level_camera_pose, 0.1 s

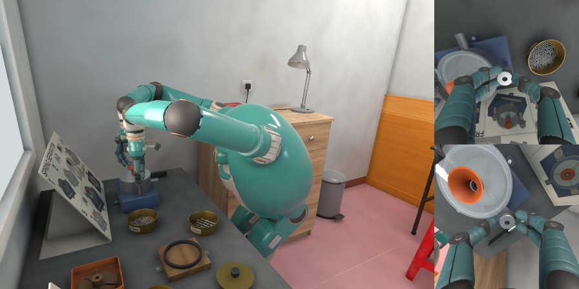R -342 436 1023, 0 100 0, -98 0 21, 31, tips 0 -25 145, 12 23 147, -12 24 146. L -273 438 885, 0 100 0, 19 0 -98, 15, tips 0 16 143, 12 -15 145, -12 -18 145. Base. Camera 1348, 1 33 95, 100 -2 0
R415609506500600500402500521031t500500500i500500500m500500500 L432609471500600500519500402015t500500500i500500500m500500500 B500500500

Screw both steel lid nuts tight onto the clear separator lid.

R414609506500600500404500473031m500501500 L432610471500600500519500402000t500464477i500530484m500533483
